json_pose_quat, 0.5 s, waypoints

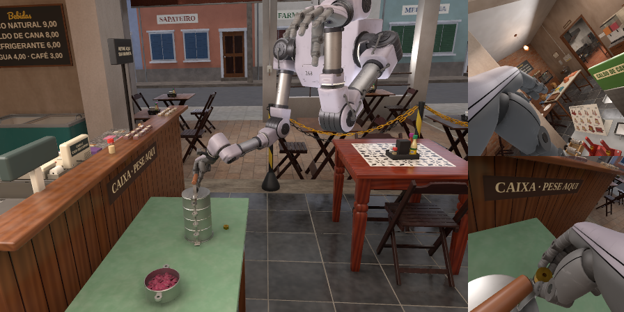R 452 -382 1024, 27 -5 -96, -22 -98 -1, 17, tips 14 31 124, 22 64 125, 5 63 125, -12 42 57, -27 38 53. L 566 291 1588, 57 5 -82, -82 -2 -57, 96, tips 15 12 123, 26 -105 124, 5 -106 125, -16 -106 122, -40 -102 103. Base. Camera 1230 826 1601, -60 -73 -31, -77 64 -3
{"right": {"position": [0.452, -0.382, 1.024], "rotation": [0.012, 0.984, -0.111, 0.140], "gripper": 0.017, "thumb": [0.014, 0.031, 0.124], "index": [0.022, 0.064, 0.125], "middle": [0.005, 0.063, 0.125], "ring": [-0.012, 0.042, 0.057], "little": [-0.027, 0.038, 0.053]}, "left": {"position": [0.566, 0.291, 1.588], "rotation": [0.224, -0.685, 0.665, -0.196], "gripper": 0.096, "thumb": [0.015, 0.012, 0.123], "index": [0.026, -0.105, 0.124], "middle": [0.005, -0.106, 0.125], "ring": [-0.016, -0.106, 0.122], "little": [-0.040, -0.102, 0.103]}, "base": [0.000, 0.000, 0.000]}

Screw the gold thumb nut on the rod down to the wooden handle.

{"right": {"rotation": [0.015, 0.982, -0.129, 0.135], "gripper": 0.003, "thumb": [0.017, 0.041, 0.121], "index": [0.021, 0.058, 0.123], "middle": [0.005, 0.059, 0.123], "ring": [-0.012, 0.043, 0.056], "little": [-0.028, 0.040, 0.051]}, "left": {"rotation": [0.224, -0.685, 0.665, -0.195]}}
